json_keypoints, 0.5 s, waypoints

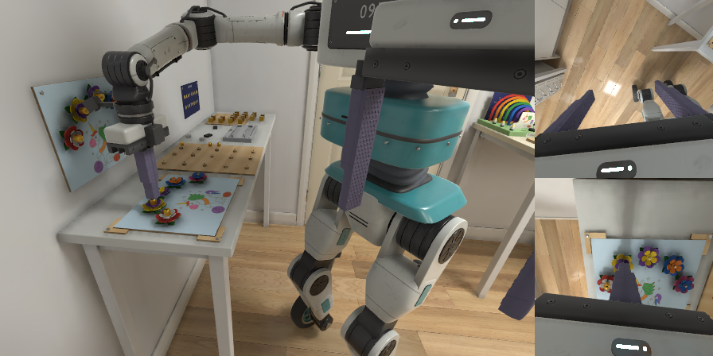R 526 -216 52, 0 -1 -100, -72 -69 1, 0. L 386 275 216, 0 0 -100, 0 -100 0, 128. Base. Camera 586 353 352, -49 -75 -45, -84 54 2
{"right": {"points": [526.3, -215.1, 172.4, 533.1, -208.9, 52.4, 518.7, -222.7, 52.5]}, "left": {"points": [386.2, 275.3, 335.6, 386.2, 201.3, 215.6, 386.0, 349.3, 215.6]}, "base": [0.0, 0.0, 0.000]}

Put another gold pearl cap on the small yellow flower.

{"right": {"points": [455.7, -294.4, 196.6, 470.3, -279.6, 76.6, 440.9, -309.5, 76.7]}, "left": {"points": [385.4, 275.1, 336.9, 385.6, 201.1, 216.8, 385.4, 349.1, 216.9]}, "base": [-0.2, -0.1, -0.001]}
